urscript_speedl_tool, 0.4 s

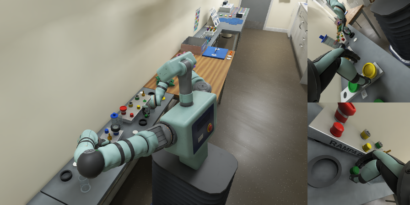R -38 946 1246, 0 100 1, -57 -1 82, 31, tips 13 17 104, 18 61 105, 3 61 105. L -242 877 816, 0 100 0, -40 0 -92, 62, tips 12 -2 104, 17 -76 106, 3 -76 105. Base. Camera 1764, 1 56 83, 100 -2 0

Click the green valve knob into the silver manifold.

speedl(in_tool([0.000, 0.000, 0.002, 0.00, 0.00, 0.00]), a=5) # right
rq_move(198) # right
set_thumb([0.000, 0.011, 0.000]) # right
set_index([0.000, -0.014, 0.000]) # right
set_middle([0.000, -0.014, 0.000]) # right
speedl(in_tool([0.000, 0.000, 0.000, 0.00, 0.00, 0.00]), a=5) # left
rq_move(59) # left
set_thumb([0.000, 0.000, 0.000]) # left
set_index([0.000, 0.000, 0.000]) # left
set_middle([0.000, 0.000, 0.000]) # left
set_base([0.000, 0.000, 0.000])
